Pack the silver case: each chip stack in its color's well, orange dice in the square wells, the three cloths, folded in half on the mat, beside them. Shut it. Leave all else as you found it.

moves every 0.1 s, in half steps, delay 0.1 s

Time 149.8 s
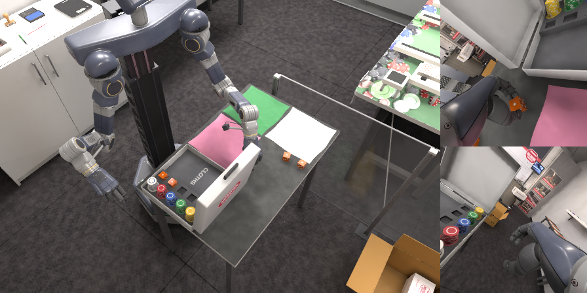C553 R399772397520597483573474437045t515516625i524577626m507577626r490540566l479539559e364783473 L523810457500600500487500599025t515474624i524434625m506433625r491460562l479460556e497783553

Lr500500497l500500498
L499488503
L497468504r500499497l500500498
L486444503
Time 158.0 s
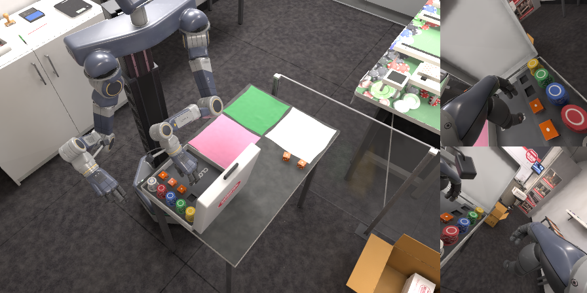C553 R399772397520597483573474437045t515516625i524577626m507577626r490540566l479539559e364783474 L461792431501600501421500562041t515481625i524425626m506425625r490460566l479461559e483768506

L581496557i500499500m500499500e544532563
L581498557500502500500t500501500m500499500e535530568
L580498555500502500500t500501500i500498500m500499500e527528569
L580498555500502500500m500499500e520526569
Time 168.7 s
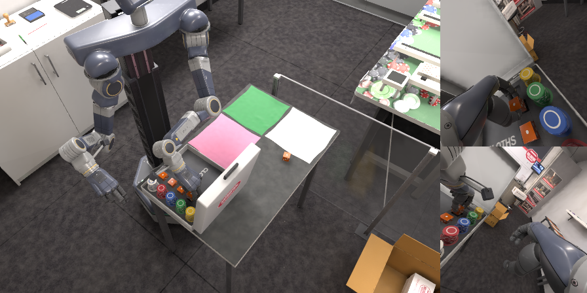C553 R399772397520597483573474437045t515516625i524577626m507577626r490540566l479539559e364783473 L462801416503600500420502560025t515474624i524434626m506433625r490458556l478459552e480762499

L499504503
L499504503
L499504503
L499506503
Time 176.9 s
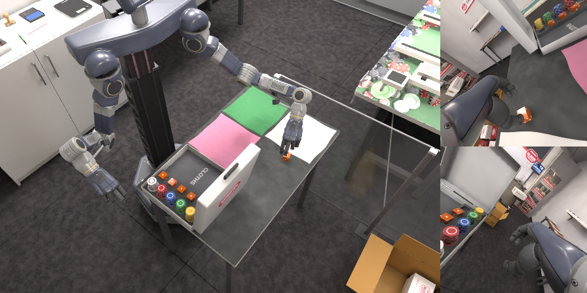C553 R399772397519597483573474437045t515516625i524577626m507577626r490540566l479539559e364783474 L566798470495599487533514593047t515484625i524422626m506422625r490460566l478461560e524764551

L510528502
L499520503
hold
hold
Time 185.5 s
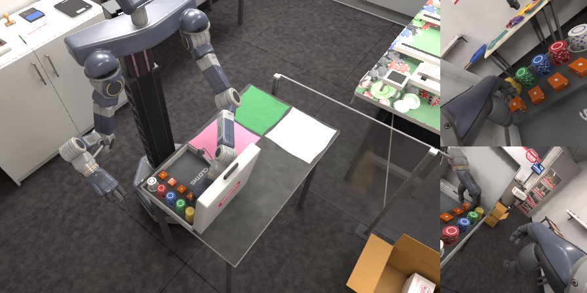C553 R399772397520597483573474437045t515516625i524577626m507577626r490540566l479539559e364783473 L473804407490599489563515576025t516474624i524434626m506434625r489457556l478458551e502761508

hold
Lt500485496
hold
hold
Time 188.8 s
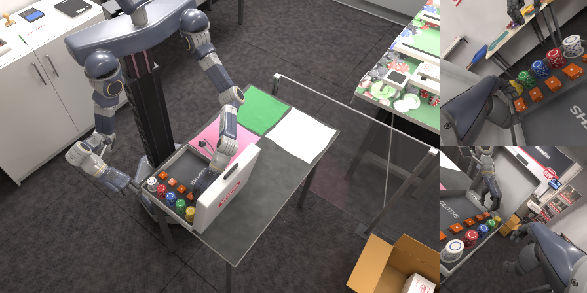C553 R410775404523597489588474460050t515515625i524579626m507579626r490540566l479539559e365784473 L475796413492599489563514576036t515479624i524429626m506429625r490458557l478459552e506761512

R546512533500466500500t500498500 L517486554504502498500t500501500i499498499m500498500r500501506l501502504
R547512534500466500500i500501500 L517490554505502497500i500499500l501502503
R547512534499464498500t501498500i500501500m500501500 L517494554505502497500i500498500m500498500r500501505l501501504
R547512539500464500500i500501500 L519496553504502498500r500500502l500500502
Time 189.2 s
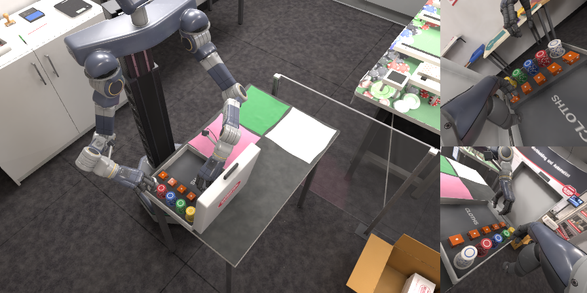C553 R421779412525597496596474485053t514513625i524581626m506581626r490540566l479539559e367784472 L479793425493599492564510576038t515480624i524427625m506427625r490459564l479461557e510765519

R545514544499466503500i500501500m500501500e500496491 L521496554504502498500t500502500r500500502
R545512553498466501500t500499500 L523498553503500496500m500499500l500500501
R545510562499466503500 L525500552503500496500i500499500m500498500e510510537
R547512575498466505500 L528502551
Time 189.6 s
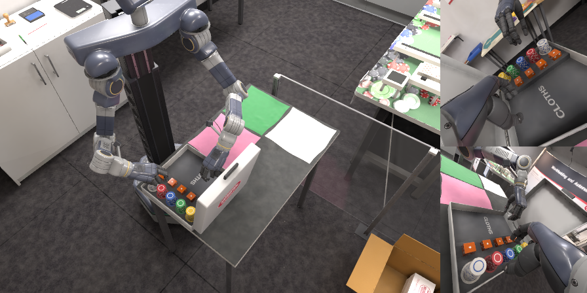C553 R431782422524597502596476512055t515512625i524582626m506582626r490540566l479539559e367783470 L483793437495600494565508576041t514481624i524426625m506425625r490459566l478461559e511769528

R547512584496466506500 L531502547504502498500t501502500i500498500
R547510586498466505500 L531504547
R545510587498466505500 L533506546502500499500t500502500i500498500m500498500
R545512587496466506500e511504499 L533508546502500499500
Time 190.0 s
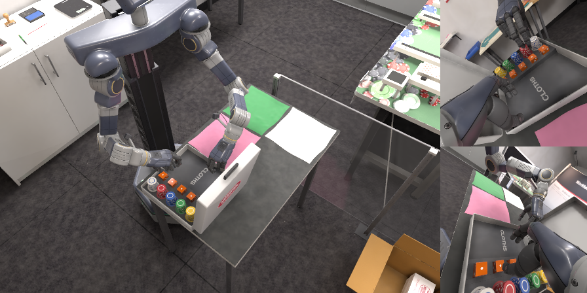C553 R441785441518598506591481537055t515511625i524582626m506582626r490540566l479539559e371785472 L490794447496600496566506575044t515483624i524424625m506424625r490459566l478461560e512772537

R545512587496466506500e509500491 L533506546504500498500t500502500i500498500
R545510587498466505500e512498485 L534506543
R545510587498468505500e516496478 L534506543502500499500t500502500i500498500m500499500
R545512587496472506500e518496475 L533506546
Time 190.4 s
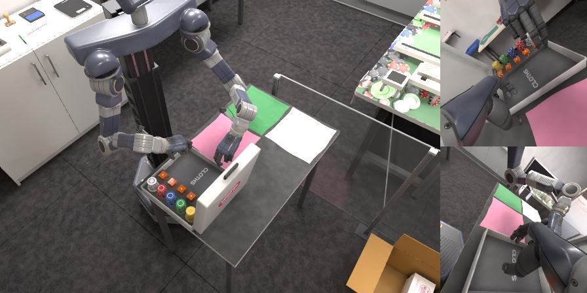C553 R451787460511599508579486560055t515511625i524582626m506582626r490540566l479539559e374785471 L498795457497600497565504575048t515485624i524422625m506422625r490459566l478461560e511775545

R545514587496476505500e523496475 L533504546501500497500t500502500i500498500m500498500
R547516586497482504500 L532506544504500498500
R547518586497490504500 L532506544504500498500t500502500m500498500
R546518584496494505500 L534506543
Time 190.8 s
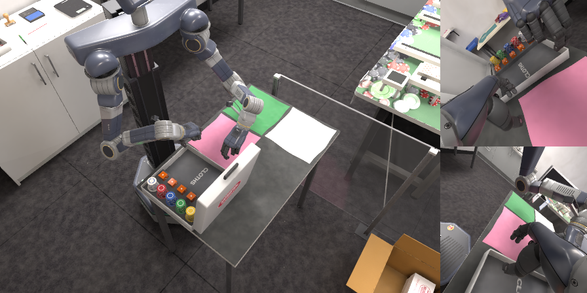C553 R461791480505600506568492573055t515511625i524582626m506582626r490540566l479539559e380784465 L505797467498600498565503576052t515486624i524420625m506420625r490459566l478461560e509777552

R547518584495498503500 L534508543502500499500i500498500m500498500
R549518583496500502500 L532510544t500501500
R547520584496500502500 L528516542503500496500t500501500
R547528582496500502500 L524530533e490504523
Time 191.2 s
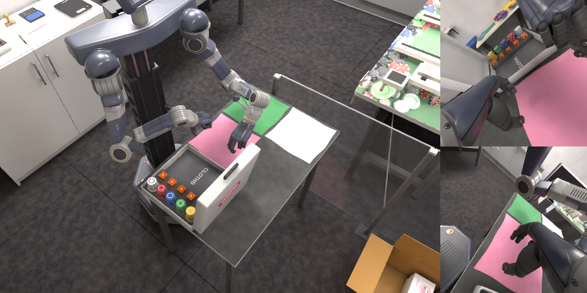C553 R472795498502600502566497575055t515511625i524582626m506582626r490540566l479539559e389783461 L513799477499600499565502576055t515488624i524418625m506418625r490459566l478461560e506779558

R543536575496500502500 L517540525
R529548548498500501500 L507542514
R515556524500500500500 L500538504
R504550507 L496528500
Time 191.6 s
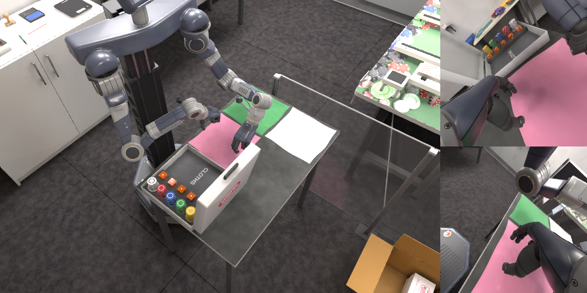C553 R480805512499600499565501576055t515511625i524582626m506582626r490540566l479539559e400781460 L517808482500600500565500576055t515488624i524418625m506418625r490459566l478461560e502780562

R498536501 L497518499
R499518498 L498510501
hold
R498500501
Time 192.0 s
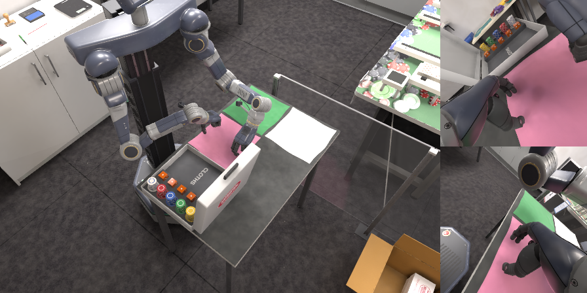C553 R480811513500600500565500576055t515511625i524582626m506582626r490540566l479539559e398783463 L516812481500600500565500576055t515488624i524418625m506418625r490459566l478461560e500781562

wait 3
L497498499
L495498498
hold
hold
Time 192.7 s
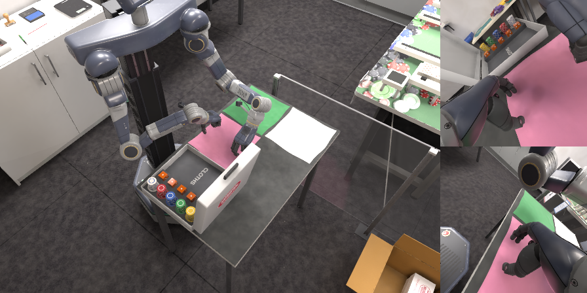C553 R480811513500600500566500575055t515511625i524582626m506582626r490540566l479539559e397783464 L516812481500600500565500576055t515488624i524418625m506418625r490459566l478461560e500782562

hold
R497500499 L497500499
R497502499 L497502499
R497502499 L497502499
R497504499 L497504499
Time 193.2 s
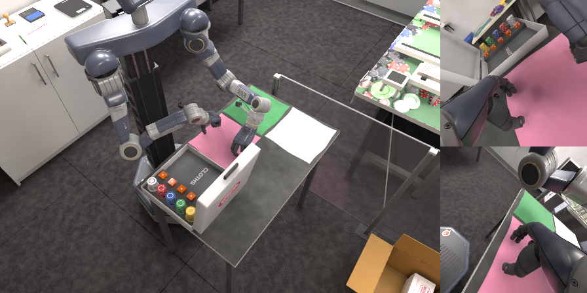C553 R480812512500600500566500576055t515511625i524582626m506582626r490540566l479539559e397783464 L516812481500600500565500576055t515488624i524418625m506418625r490459566l478461560e500782562

R496504500 L497504499
R496504500 L496502500
R496504497 L496502500
Re499498494 L497502499
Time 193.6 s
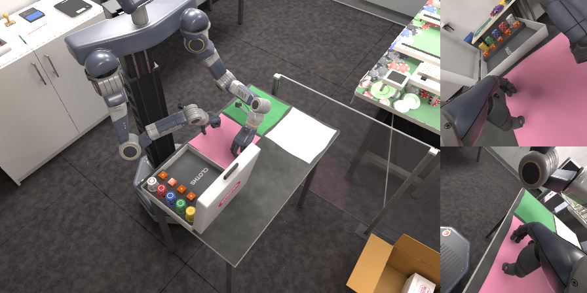C553 R480813512500600500566500576055t515511625i524582626m506582626r490540566l479539559e396783464 L516813481500600500565500576055t515488624i524418625m506418625r490459566l478461560e499782562

R497502499
L497500499
hold
hold
hold
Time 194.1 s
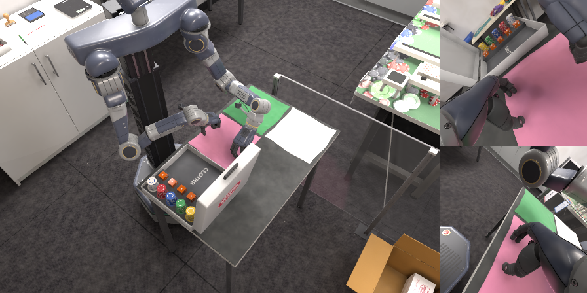C553 R480813512500600500566500575055t515511625i524582626m506582626r490540566l479539559e396783464 L515814480500600500565500576055t515488624i524418625m506418625r490459566l478461560e499782562

R498502501 L498500501
R498504501 L498502501
L498502501
Rm501501500
Ri500501500
Li500500501
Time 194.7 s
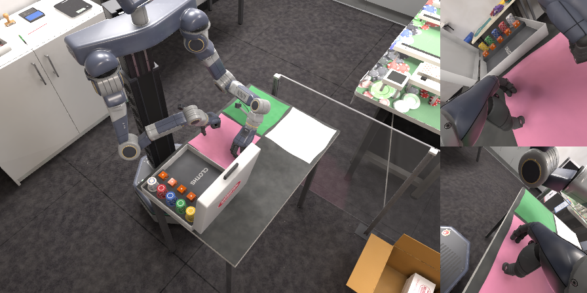C553 R480814512500600500566500575055t515511625i524582626m506582625r490540566l479539559e396783464 L515814480500600500565500576055t515488624i524418625m506418625r490459566l478461560e499782562

Rt500501500i499500500 Lt500499501
Rt500506500i500497500m500498500r500500499 Lt501494500i500502500m500502500r500500499
Rt500510499i500495499m500495499r500500497l500500498 Lt501490500i500504500m500504500r500500497l501499498
Rt501513498i500494499m500494499 L498502501t501488498i499506499m500505499
Rt501514498i499492499m500493499r500500497l501500497 Lt501486498i499507499m500506499r500500497l501499497
R498502501i499493500m500494500r500500497 Lt501487498i499508499m500506499r500500497
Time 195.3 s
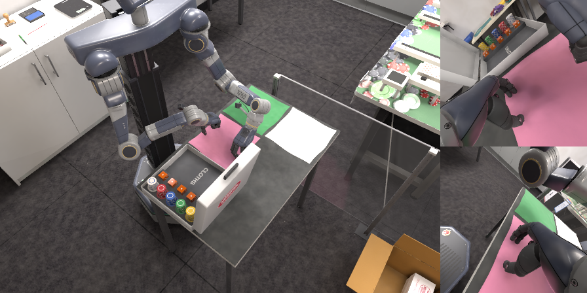C553 R480814512500600500566500575045t515518624i524578625m506578624r490540564l479539558e396783464 L516814481500600500565500576047t515482624i524420625m506422625r490459564l479460558e499782562

Rt500505500r500500497l501500498 Lt500494499i500507500l501500498
R497502499t500500501i500495500r500500497l500500498 Lt500499500m500503500r500500497l500500498
Ri500495500m500499500 Li500505500
Rt499497501i500496500r499500500 Lt499503501i500504500m500500501r500500499
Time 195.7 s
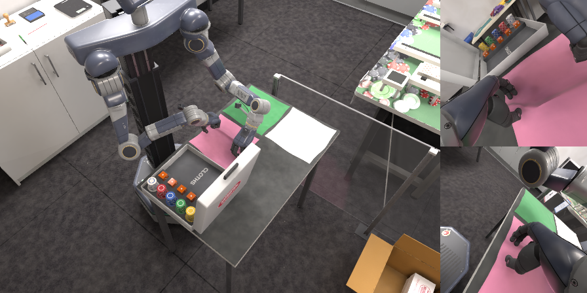C553 R480814512500600500566500575032t516527623i523576625m506572624r491540561l479539555e396783464 L515814480500600499565501576031t516472623i523424625m506427624r490459561l479460555e499782562

Rt499497501i501500500m500501501r500500506l500500505 Lt499507501i500503500r500500506l500501505
Rt499494501i500496500r500500504l500500503 Lt499501501i500502500
Rt499497501i500495500m500499501r500501505l500500504 Lt500495500i500504500m500503500r500500503l500500502
Lt501486498i500508499m500506499r500500497l501499498
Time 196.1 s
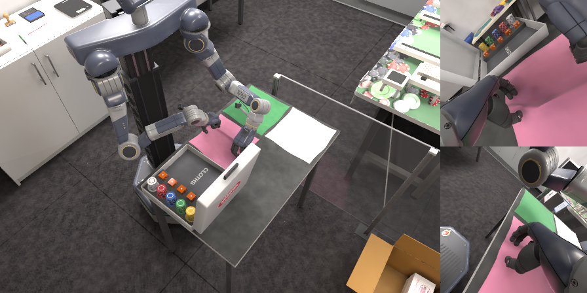C553 R480814512500600500566500575034t515525624i524576626m506572625r490540564l479539558e396783464 L515814480500600499565501576035t515476624i523425625m506427625r490460565l478461559e499782562

Rt500503500i500498500m500499500 Lt502482495i499511498m500509498r500500497
Rt500508498i500495499m500496499r500500498l500500499 Lt501488496r500500497l501499498
Rt501513497i499493499m500494498r500500497l501500497 Lt500496499r500500497l500500498
Rt501514496i499491498m500493498 Lt499504502i500502500m500500501l500500498
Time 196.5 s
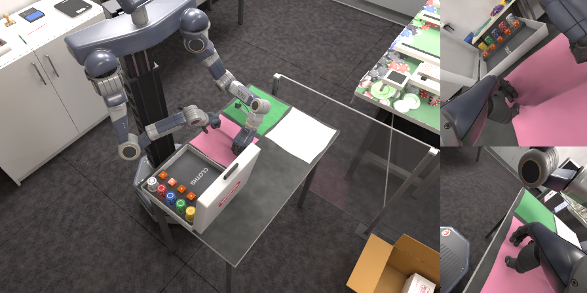C553 R480814512500600500566500575028t515529624i524574626m506569625r490540565l479539559e396783464 L515814480500600500565500576009t517459620i523433624m506436623r490460562l479460556e499782562

Rt501509498r500500497l501501497 Lt499506503i501500501m500498502r500499497l500500498
Rt499489502i500496500m500503501r500500502l500500502 Lt499506503l500499498
Ri501498501m500504502r500500502l500500502 L498502501
Rt499488503l500499503 Lt500503501i500501500r500499501l501500500
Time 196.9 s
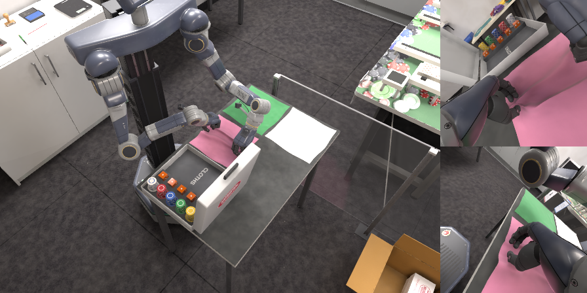C553 R480814512500600500566500575020t516533623i523569625m506566624r490540564l479540557e396783464 L516814480500600500565500576016t515465623i523433625m506435625r490459559l478459553e499782562

Rr500500502 Lr500500502l501501502
Lr500500503l500501503
Ri500498500 Lt500502500r500501503
Rt500503500i500497500m500499500 Ll500500502
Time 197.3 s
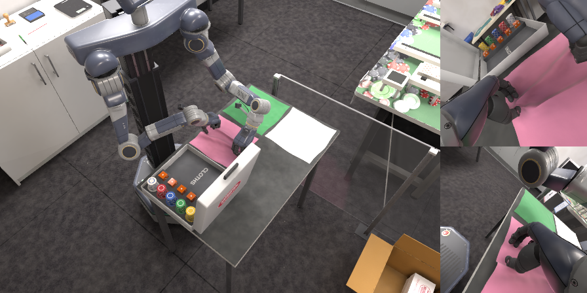C553 R480814512500600500566500575027t515526624i524569626m506568625r490540566l479539559e396783464 L516814480500600499565500576017t515466623i523433625m506435625r490459561l479460555e499782562

Rt501508498i499495499m500496499r500500498l500501498 Lt500504501r500500502
Rt501514497i499492498m500494498r500500497l500500497 Lt500502501i500499501r500500504l501501503
Rt502518494i499489497m499491497 Lt500497499i500501500m500501500r500500502
Rt501513496r500500497l501500498 Lt501492498i500503499m500503499r500500498l500500499
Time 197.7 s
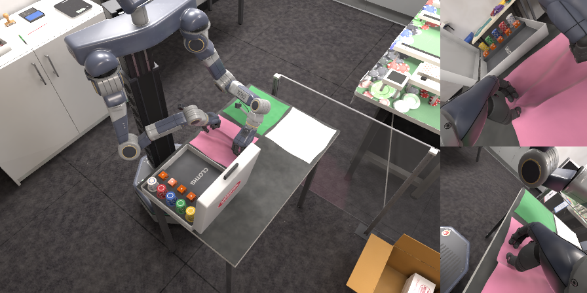C553 R480814512500600500566500575013t516536622i523566625m506563624r490540564l479539557e396783464 L515814480500600499565500576019t515468624i523434625m506435625r490459565l479461558e499782562

Rt500506498r500500497l501501498 Lt501491498i500504499m500504499l501500497
Rt498487505i501502502m501503503r500500503l500500503 Lt501492498i500505499m500504499
Rt499488504i500504501m501504502 Lt501488496i499508498m500506498r500500497l501499498
Rt499490504i501502502m501502503 Lt501487495i499510498m500507498l500500498
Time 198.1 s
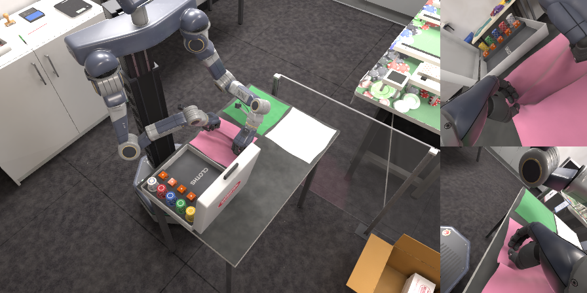C553 R480814512500600500566500575006t516539622i523560624m506560624r491540564l479539557e396783464 L515814480500600499565500576006t516458622i523435624m506439623r490459562l479461556e499782562

Rt500499501i500502501m500500501 Lt501488495i499509498m500507498r500500497l500500498
Rt500505499i500499500m500498499r499501499l500500499 Lt501492497r500499497l500500498
Rt501510497i499496499m500495498r500500497l501500497 Lt500494498l500499498
Rt501512497 Lt500491497i499507498m500506498
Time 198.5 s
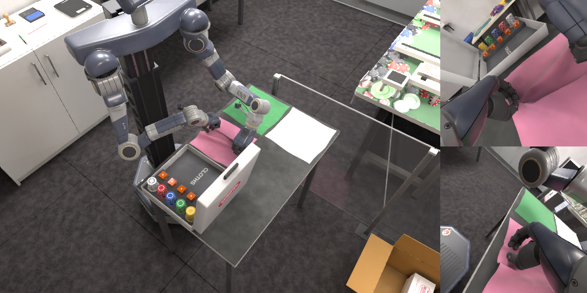C553 R480814512500600500566500575008t515537623i523560625m506559624r490540565l479539559e396783464 L515814480500600500565500576000t517454620i523440624m506442623r491459558l479460553e499782562

Rt502517493i499491497m499492497r500500497l501501497 Lt502484492i499511496m499510495r499499498l500499499
Rt502520490i498488495m499490495r500500497l500500498 Lt502483491i498512496m499511495l500499499
Rt499492504i501501501m500501502r500500503l500500503 Lt502482491m499512495r499499499
Rt499491505i501500502m501501503 Li498512496r500499499l500499499
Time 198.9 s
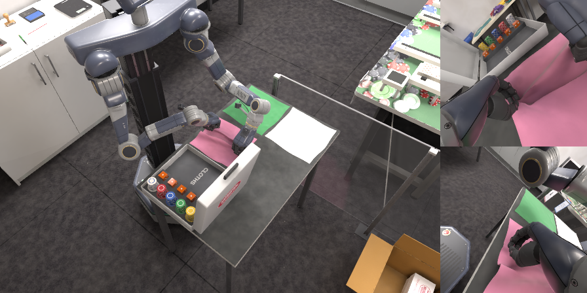C553 R480814512500600500566500575000t516549619i523557624m506553622r490540561l479539555e396783464 L515814480500600500565500576000t517453620i523440624m506442623r490458556l478459552e499782562

Rt499493504m501500503l500500504
Rt499500502i501497501m500497501 Lt502481491i499513496m500512495
Rt499503501i500495500m500495500
Rt500504500i500495500m500495500 Lt502481490i498513495
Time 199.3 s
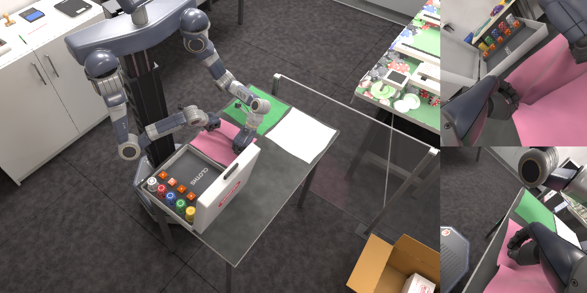C553 R480814512500600500566500575000t516542625i524555626m507553625r490540566l479539560e396783464 L515814480500600499565500576000t517453621i524441625m506443624r490457556l478458551e499782562

Rt499505500i500494500m500494500 Lt502480490i497513495m499513494
Ri500493498 Li497514495
Rt500509497i499494498m499495498
Rt502523491i496489495m498489494r500501498l500500498
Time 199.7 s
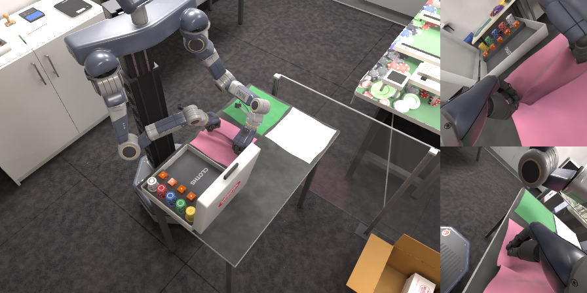C553 R480813512500600500566500575000t515543626i524549625m507549626r490540566l479539560e396783464 L515814480500600499565500576000t516453621i523441625m505443624r490457556l478458551e499782562

Rt504535484i495485493m498484490r500500497 Lt502479489
Rt504536483i495484493l501500497 Lm500513494
Rm498486491r500500497l501501497
Rr500500497
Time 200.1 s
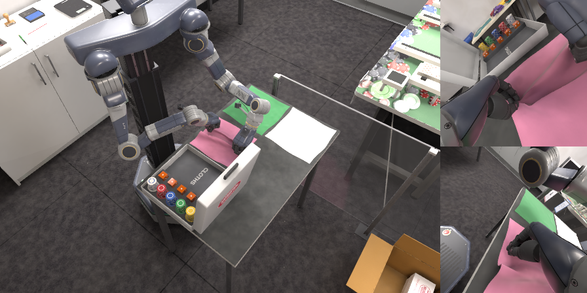C553 R479814512500600500566500575000t515545625i523549625m505546625r491540563l479539557e396783464 L515814480500600499565500576000t516454621i523441625m505443624r490457556l478458551e499782562

Rl500500498
Rr499500497l500500498
Rl500500498
Rr500501497l500501498
hold
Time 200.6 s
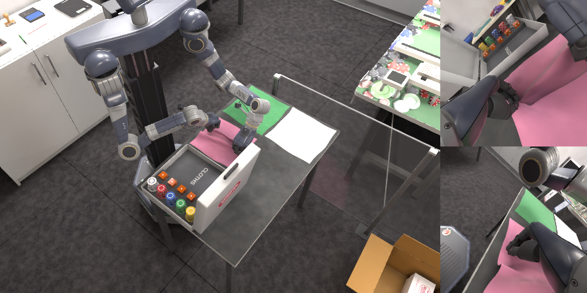C553 R479814512500600500566500575000t515545625i523549625m506545624r490540559l479540554e396783464 L515814480500600499565500576000t516454621i523441625m505444624r490457556l478458551e499782562

Rt502523489i498493497m499494495r500500501l500500501
Rt500503497i500502499m500507500r500499504l501499504
Rt499491500i500505499m500513501l500499503
Rt499489499i501510500m500512501r500500507
